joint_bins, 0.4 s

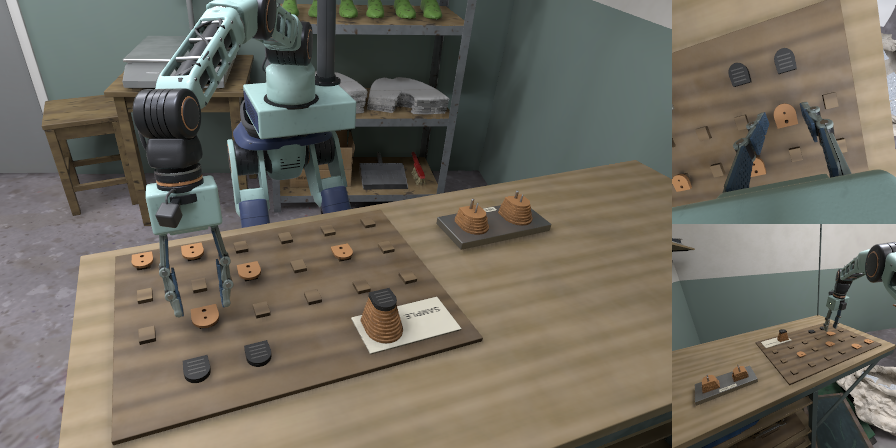R joints 27 62 -4 44 11 63 -33, 690 -323 886, 22 0 -98, 1 -100 0, 58. Torso joints 314. Base. Camera 1287 -323 1407, -78 29 -56, 33 94 2

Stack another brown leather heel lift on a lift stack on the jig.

128 131 129 131 128 121 127 107 128 128 128 128
